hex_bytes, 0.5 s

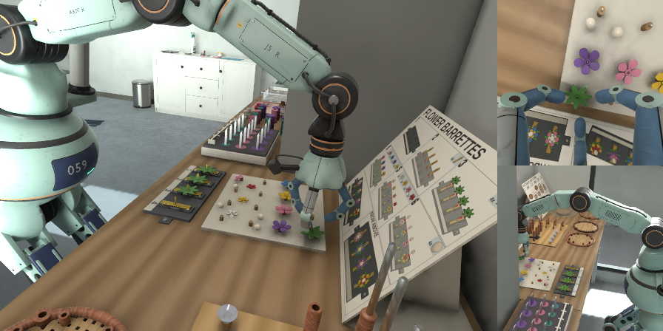R 156 338 510, 1 100 0, 46 0 89, 48, tips 0 -32 133, 28 16 133, -28 16 133. Base. Camera 383, 3 41 91, 100 -8 0

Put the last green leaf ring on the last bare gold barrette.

8038049368007FF821A89800800800800800800800800800800800800
